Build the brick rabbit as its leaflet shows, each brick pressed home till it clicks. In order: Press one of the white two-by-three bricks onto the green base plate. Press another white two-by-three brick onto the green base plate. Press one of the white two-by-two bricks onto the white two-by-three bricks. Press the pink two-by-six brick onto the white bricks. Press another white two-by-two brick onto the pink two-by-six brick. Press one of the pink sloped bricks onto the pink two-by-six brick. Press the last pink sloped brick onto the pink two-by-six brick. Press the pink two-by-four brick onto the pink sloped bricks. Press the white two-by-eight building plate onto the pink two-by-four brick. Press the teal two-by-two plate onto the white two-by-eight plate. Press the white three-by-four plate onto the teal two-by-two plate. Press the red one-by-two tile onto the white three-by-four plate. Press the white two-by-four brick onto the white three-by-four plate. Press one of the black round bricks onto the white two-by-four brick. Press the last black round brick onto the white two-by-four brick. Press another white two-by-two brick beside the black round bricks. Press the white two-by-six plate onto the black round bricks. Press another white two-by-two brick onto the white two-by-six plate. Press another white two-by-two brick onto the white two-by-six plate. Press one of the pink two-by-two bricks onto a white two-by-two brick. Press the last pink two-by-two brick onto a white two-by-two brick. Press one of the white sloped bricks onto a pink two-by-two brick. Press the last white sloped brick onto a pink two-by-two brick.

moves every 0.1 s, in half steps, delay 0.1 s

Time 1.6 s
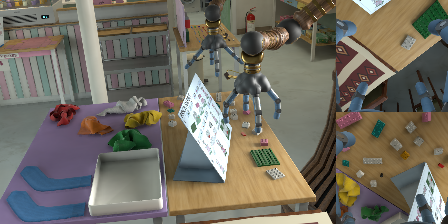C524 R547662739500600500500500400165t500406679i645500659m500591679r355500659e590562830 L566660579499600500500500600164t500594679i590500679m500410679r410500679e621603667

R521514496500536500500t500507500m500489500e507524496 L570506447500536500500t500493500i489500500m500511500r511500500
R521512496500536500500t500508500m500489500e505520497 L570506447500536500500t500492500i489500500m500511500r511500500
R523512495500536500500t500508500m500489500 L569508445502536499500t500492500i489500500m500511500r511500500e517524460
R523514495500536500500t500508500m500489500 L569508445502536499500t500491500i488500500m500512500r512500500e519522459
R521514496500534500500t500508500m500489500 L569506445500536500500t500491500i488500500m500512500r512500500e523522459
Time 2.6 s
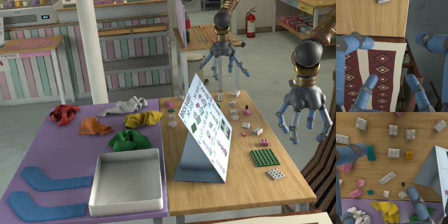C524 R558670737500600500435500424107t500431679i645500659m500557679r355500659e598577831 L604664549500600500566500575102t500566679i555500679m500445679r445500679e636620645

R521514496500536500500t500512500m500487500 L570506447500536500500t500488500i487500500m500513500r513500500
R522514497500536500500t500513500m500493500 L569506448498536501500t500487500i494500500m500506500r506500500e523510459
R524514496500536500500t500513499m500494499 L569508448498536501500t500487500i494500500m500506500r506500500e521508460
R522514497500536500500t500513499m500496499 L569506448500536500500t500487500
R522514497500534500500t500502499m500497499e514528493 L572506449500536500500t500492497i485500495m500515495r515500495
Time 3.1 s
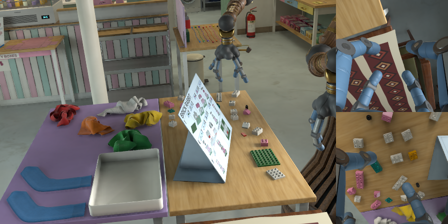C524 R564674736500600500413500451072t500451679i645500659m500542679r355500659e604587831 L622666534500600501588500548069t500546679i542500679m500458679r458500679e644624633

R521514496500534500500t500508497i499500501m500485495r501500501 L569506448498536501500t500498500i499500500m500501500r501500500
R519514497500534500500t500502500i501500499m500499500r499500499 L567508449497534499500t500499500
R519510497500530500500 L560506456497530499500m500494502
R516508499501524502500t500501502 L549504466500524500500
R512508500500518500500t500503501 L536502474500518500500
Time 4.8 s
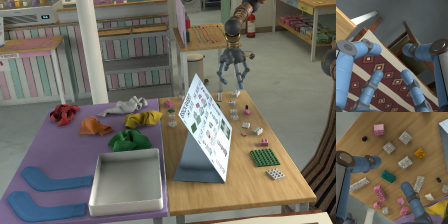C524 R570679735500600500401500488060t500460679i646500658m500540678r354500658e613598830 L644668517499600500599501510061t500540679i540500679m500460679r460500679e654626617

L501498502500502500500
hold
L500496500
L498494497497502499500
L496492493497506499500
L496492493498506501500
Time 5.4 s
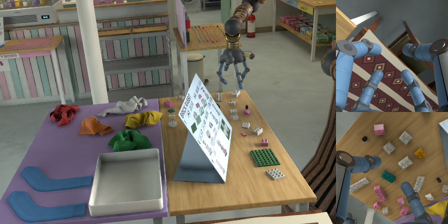C524 R570679735500600500401500488060t500460679i646500658m500540678r354500658e613598830 L644668517500600499600500509061t500540679i540500679m500460679r460500679e654626617

L495490492497506502500e507500493
L495490492496508501500e514504493
L493488490496510501500e512502492
L491488489494510502500e509502492
L491488489494512502500e511502491
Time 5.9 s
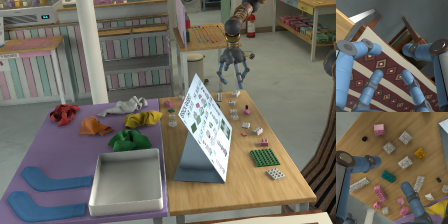C524 R570679735500600500401500488060t500460679i646500658m500540678r354500658e613598830 L641665514499600497600501501061t500540679i540500679m500460679r460500679e656626615

L488488489496514501500e512502490
L486486490496514501500e513502487
L485488491494516502500e515504490
L483488492494516502500e516504492
L482490495494518502500e517504489
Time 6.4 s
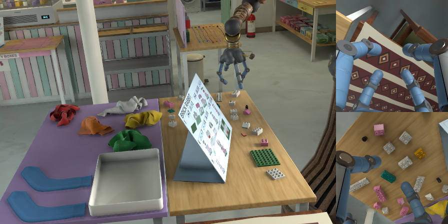C524 R570679735500600500401500488060t500460679i646500658m500540678r354500658e613598830 L637663511498600492599501487061t500540679i540500679m500460679r460500679e660627612

L482492498496520501500e518506491
L480494499496520501500e520504490
L477496501497520502500e521504491
L477500505497522502500e522506490
L478502510497524499500e523508492
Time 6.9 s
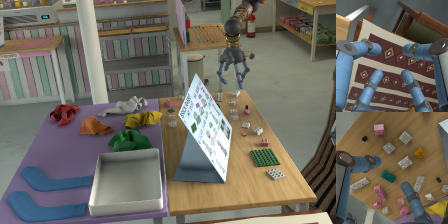C524 R570679735500600500401500488060t500460679i646500658m500540678r354500658e613598830 L631661509496599488595500469061t500540679i540500679m500460679r460500679e665628609

L477504515497524499500e523506495
L476508518500526500500e523506495
L475512524500526500500e524506494
L475518528502526499500e525508498
L475518531503526501500e524506496
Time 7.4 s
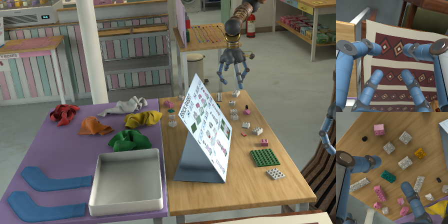C524 R570679735500600500401500488060t500460679i646500658m500540678r354500658e613598830 L624663513495599488586498449061t500540679i540500679m500460679r460500679e673631608

L471518533503524501500e521504496
L469518537503522501500e520504494
L467514538504520499500e516502492
L465508535506516501500e513498487
L465504530504512502500e510494482
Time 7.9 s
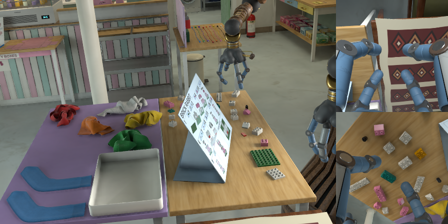C524 R570679735500600500401500488060t500460679i646500658m500540678r354500658e613598830 L615669523494599492571499429061t500540679i540500679m500460679r460500679e679632607

L466502529504506499500e509492477
L467500526503502498500e506490472
L470498524502500496500e506488470
L475498524502500496500e508486468
L481500522502498496500e508484468
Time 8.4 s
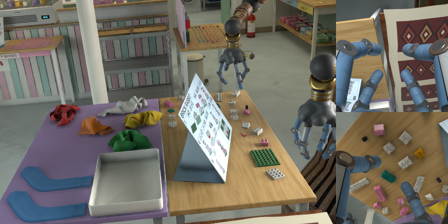C524 R570679735500600500401500488060t500460679i646500658m500540678r354500658e613598830 L605670531496600495567499426061t500540679i540500679m500460679r460500679e682630601

L487502516502496496500e509484466
L490500511502492496500e510482460
L492494505501490497500e514478455
L493488497499488498500e516474451
L498482489498486501500e520468446
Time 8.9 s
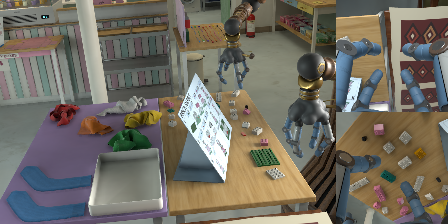C524 R570679735500600500401500488060t500460679i646500658m500540678r354500658e613598830 L600670535501600496571497429061t500540679i540500679m500460679r460500679e685626592

L501476483498484504500e525464443
L504472476499480506500e527460439
L507472471499478506500e532458439
L514474470497478507500e536454441
L519476471497478507500e540454445
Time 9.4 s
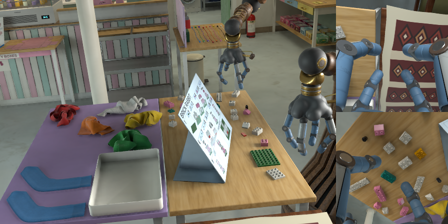C524 R570679735500600500401500488060t500460679i646500658m500540678r354500658e613598830 L600664529500600493582496443061t500540679i540500679m500460679r460500679e693617577

L526480474500478507500e542456451
L531486478502478506500e543456455
R502498503 L536490479501480504500e545456459
L540494481502480503500e545458463
L542498484502480503500e546458468
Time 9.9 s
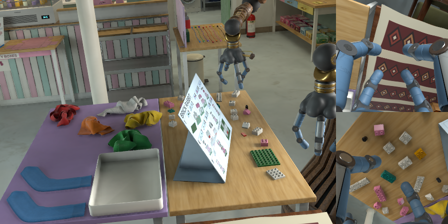C524 R570679735500600500401500488060t500460679i646500658m500540678r354500658e613598830 L607661521497600491592500462061t500540679i540500679m500460679r460500679e707605564

L544500488504480502500e546458472
L548504490504480502500e544460476
L552506492504480499500e545464480
L552508495504480499500e541466483
L551510498504482499500e539468487
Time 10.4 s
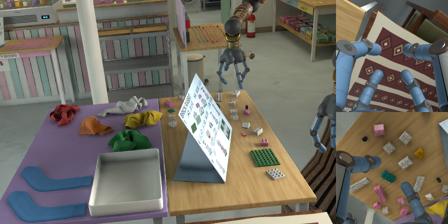C524 R570679735500600500401500488060t500460679i646500658m500540678r354500658e613598830 L620662517497600493598502481061t500540679i540500679m500460679r460500679e721594557

L550510500504484499500e538470489
L549508502504484499500e535472491
L546508501506484498500e529474493
L543508503506486498500e524476494
L538508504504488499500e523478495
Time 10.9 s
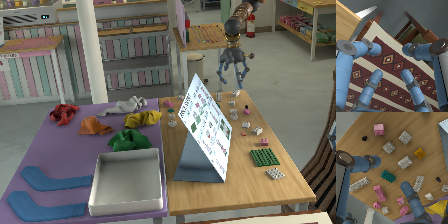C524 R570679735500600500401500488060t500460679i646500658m500540678r354500658e613598830 L632665517498600496600502496061t500540679i540500679m500460679r460500679e733586555

L535508503503488498500e519482497
L531504504503490498500e514486496
L525504505502492499500e511490498
L519502504502494499500e509492499
L512500504e501492497
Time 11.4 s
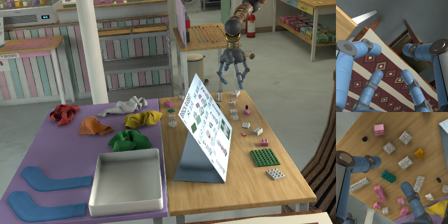C524 R570679735500600500401500488060t500460679i646500658m500540678r354500658e613598830 L642668517500600499600500507061t500540679i540500679m500460679r460500679e739582554

L507498503
hold
hold
hold
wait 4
B502501498
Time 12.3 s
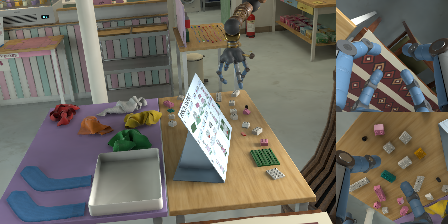C524 R570679735500600500401500488060t500460679i646500658m500540678r354500658e613598830 L644668517500600500600500509061t500540679i540500679m500460679r460500679e740581554

B510504491
L499498503 B521507480
B532511470
B539513464
B542514462
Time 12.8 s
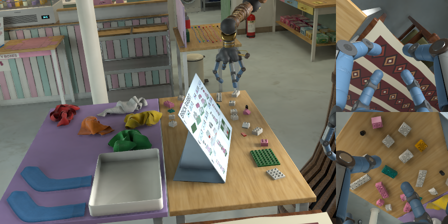C524 R563679739499600500400499495060t500460679i646500658m500540678r354500658e612598830 L621668517500600500600500502061t500540679i540500679m500460679r460500679e724581548

B539513464
B531511470
B520507480
B509503491
hold
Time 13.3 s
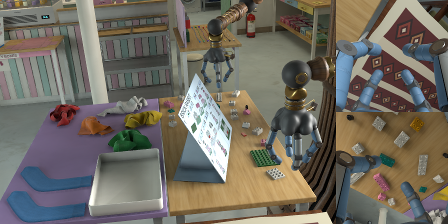C524 R550679745500600500400500506060t500460679i646500658m500540678r354500658e610597831 L583669518501600500600499491061t500540679i540500679m500460679r460500679e687581537

hold
hold
hold
hold
hold
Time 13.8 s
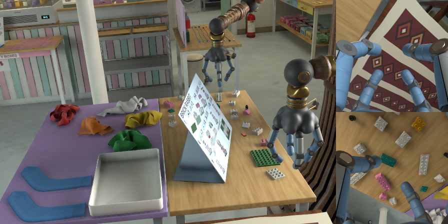C524 R551679746500600500400500506060t500460679i646500658m500540678r354500658e610598831 L585668518500600500600500491061t500540679i540500679m500460679r460500679e686581537

hold
hold
hold
hold
R501508502e495508496 L499506503e493508500
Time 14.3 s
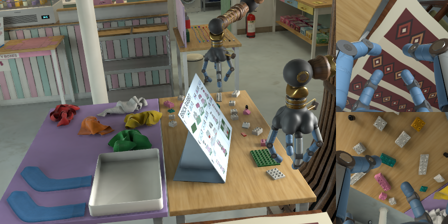C524 R551679745500600500400500506060t500460679i646500658m500540678r354500658e610597831 L585668518500600500600500491061t500540679i540500679m500460679r460500679e686581537

R500524500e496524498 L499522503e493524500
R501538502e498538497 L501536502e494538499
R501546502e501544497 L501546502e496544501
R502546503e499544496 L502546503e494544502
R502542503e498540497 L502540503e496542501
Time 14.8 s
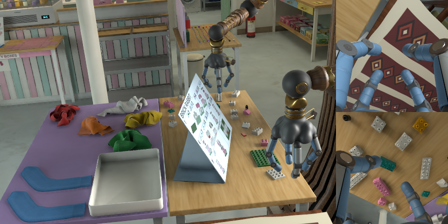C524 R551688745500600500400500506060t500460679i646500658m500540678r354500658e610605831 L584678518500600500600500491061t500540679i540500679m500460679r460500679e686588538

R502538503e497538499 L503534501e497540499
R501538502e496540498 L503536501e494540499
R501534502e496540498 L502534503e496538498
R501522502e496532501 L502522503e498530497
hold
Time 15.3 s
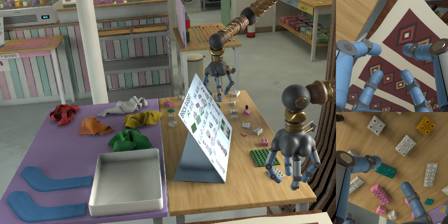C524 R551699745500600500400500506060t500460679i646500658m500540678r354500658e610616831 L584688519500600500600500491061t500540679i540500679m500460679r460500679e686600538

L501496502
R504500502
hold
hold
R498512497500502500500
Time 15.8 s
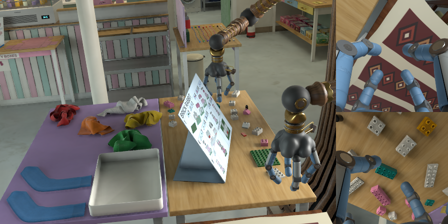C524 R551699745500600500400500506060t500460679i646500658m500540678r354500658e610618831 L584688518500600500600500491061t500540679i540500679m500460679r460500679e686601537

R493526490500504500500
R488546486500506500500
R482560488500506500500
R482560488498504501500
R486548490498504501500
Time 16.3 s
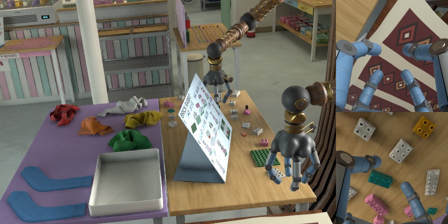C524 R548709742501600500400501510060t500460679i646500658m500540678r354500658e609623826 L584688518500600500600500491061t500540679i540500679m500460679r460500679e686601537

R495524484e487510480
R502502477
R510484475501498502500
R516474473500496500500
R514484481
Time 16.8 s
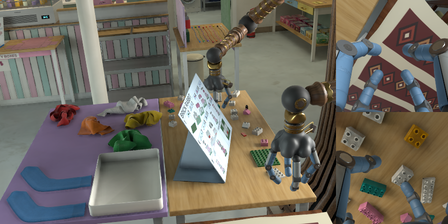C524 R547713736500600500401500510060t500460679i646500658m500540678r354500658e606625821 L584688518500600500600500491061t500540679i540500679m500460679r460500679e686601537

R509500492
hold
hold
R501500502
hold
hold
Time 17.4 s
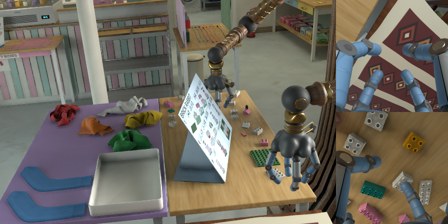C524 R548713734501600500400501510060t500460679i646500658m500540678r354500658e606626820 L584688518500600500600500491061t500540679i540500679m500460679r460500679e686601537

hold
hold
R502500503
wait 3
R498498508
R496502519
R494522530
R494540535
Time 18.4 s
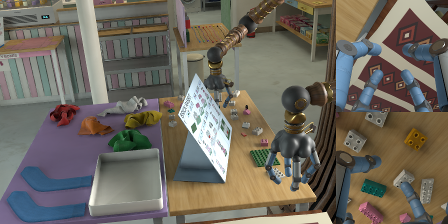C524 R548714736501600500400501510060t500460679i646500658m500540678r354500658e606625821 L584689518500600500600500491061t500540679i540500679m500460679r460500679e686601537

R502534532499498503500e511500510
R511514524499494503500
R521482510500486500500m497504502
R524446494502478499500
R514422481502472499500m500501501
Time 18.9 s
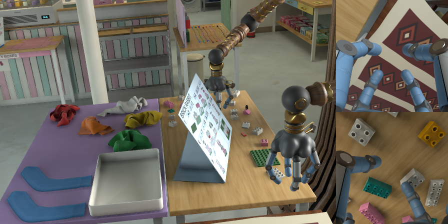C524 R550716742499600500400499502061t500460679i646500658m500540679r354500658e610624825 L584688519500600500600500491061t500540679i540500679m500460679r460500679e686601537

R504418473500470500500e456458505
R494428473500472500500e453460497
R490444478500478500500e458468491
R492464484499486498500
R495478492499492498500
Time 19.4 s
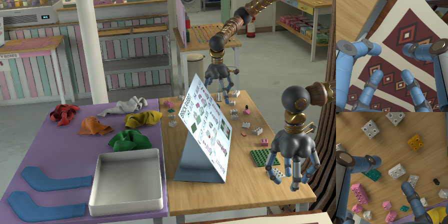C524 R549697735499600500403499477061t500460679i646500658m500541679r354500658e600614826 L584689518500600500600500491061t500540679i540500679m500460679r460500679e686601537

R499490498500496500500
hold
hold
R493510512500504500500
R480524525500508500500
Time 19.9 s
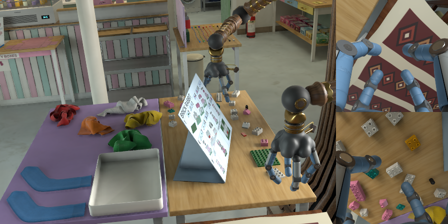C524 R548696734499600500403499475061t500460679i646500658m500541679r354500658e598613826 L584688518500600500600500491061t500540679i540500679m500460679r460500679e686601537

R465542535500512500500
R454554535499518498500
R452552517497518499500
R458544498498514501500
R477534494501510502500e485512474
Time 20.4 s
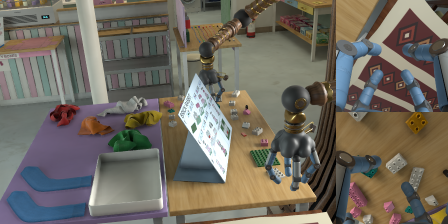C524 R537708741501600499401501489061t500460679i646500658m500541679r354500658e599617823 L584688519500600500600500491061t500540679i540500679m500460679r460500679e686601537

R493522497
R500510500
hold
hold
R501498502
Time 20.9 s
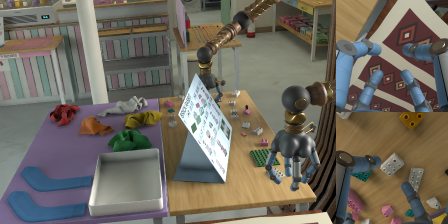C524 R535713740500600500400500492061t500460679i646500658m500541679r354500658e598619820 L584688518500600500600500491061t500540679i540500679m500460679r460500679e686601537

R501500502t500503500m500496500
R499512503t500506500m500494500
R498526504m500494500
R499534503t500506500m500494500
R501534502t500506500m500494500
R502526503t500506500m500494500
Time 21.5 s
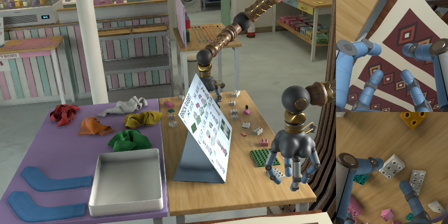C524 R534718740500600500400500492049t500466679i646500658m500534679r354500658e598621818 L584688518500600500600500491061t500540679i540500679m500460679r460500679e686601537

R502516503t500506500m500493500
Rt500506499m500493499
R503502501t500506499m500493499
R501500502t500505500m500494499
Rt500499500m500499499
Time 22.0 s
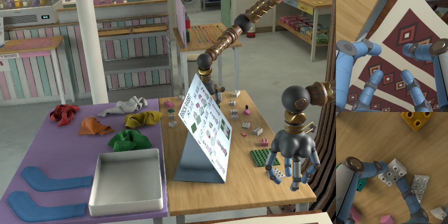C524 R534722740500600500400500492030t500476679i646500658m500525679r354500658e599623817 L584688518500600500600500491061t500540679i540500679m500460679r460500679e686601537

R502496503t500504497i498500502m500493496r502500502
R507484503498498501500t500509495i494500505m500486493r506500505
R517468503498494501500t500512494i493500506m500483491r507500506e499484517
R543458500500486500500i492500506r508500506e504478528
R569458493500476500500i492500506r508500506e511480531
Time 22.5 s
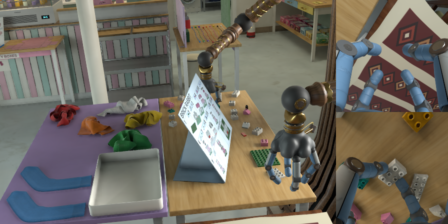C524 R536719740500600499401500489026t500477678i641500662m500523678r359500662e600621819 L584689518500600500600500491061t500540679i540500679m500460679r460500679e686601537

R585468476500470500500i492500506r508500506e507488522
R588476459500468500500i492500505r508500505e497492507
R583480441502468499500i492500505r508500505
R576482429501470497500i492500505r508500505
R567486420501474497500i492500505m500484492r508500505
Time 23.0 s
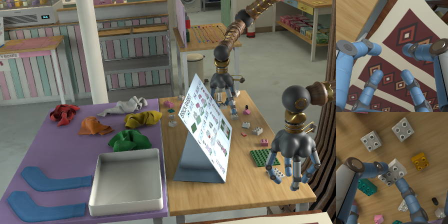C524 R557710731499600500407499463026t500477678i629500670m500523678r371500670e601618824 L584688518500600500600500491061t500540679i540500679m500460679r460500679e686601537

R562486416499474498500i492500504r508500504
R557486412499474498500
R553488413500476500500e457512430
R549490411500476500500i496500501r504500501
R545492408500474500500
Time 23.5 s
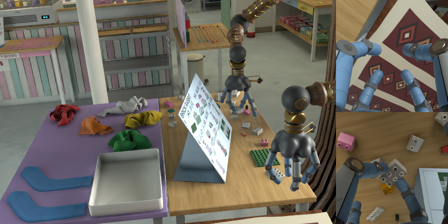C524 R573707707500600500419500441026t500477678i619500676m500523678r381500676e591622809 L584688518500600500600500491061t500540679i540500679m500460679r460500679e686601537

R543494405497474499500
R540496404497474499500
R536498402498472501500e466506400
R532500403498472501500e468500397
R529502402498470501500e475500397
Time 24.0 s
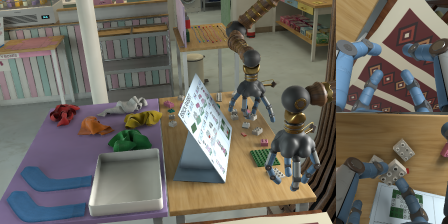C524 R584705680500600500437500422026t500477678i615500677m500523678r385500677e582625784 L584688518500600500600500491061t500540679i540500679m500460679r460500679e686601537

R524504401498470501500e481498393
R521506400497470499500e483494394
R515506399497470499500e488488393
R510508398498470501500e491484391
R505508399498468501500e496480391
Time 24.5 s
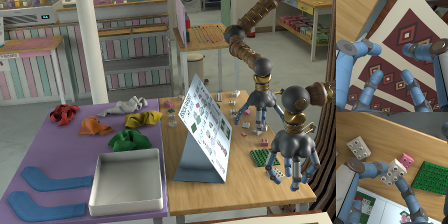C524 R590707651500600501462501408026t500477678i615500677m500523678r385500677e576624754 L584689518500600500600500491061t500540679i540500679m500460679r460500679e686601537

R501510399497468502500e502476394
R497512400497468502500e509474396
R492514403497468499500e514474398
R489518409497470499500e520478403
R490522426497476502500e526484419
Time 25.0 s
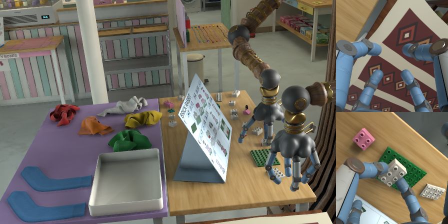C524 R590711623500600501492501400026t500477678i615500677m500523678r385500677e577617723 L584689518500600500600500491061t500540679i540500679m500460679r460500679e686601537

R490522444497482502500e526490438
R492520469497490502500e520496461
R495516489497496502500e511500483
R496508501
hold
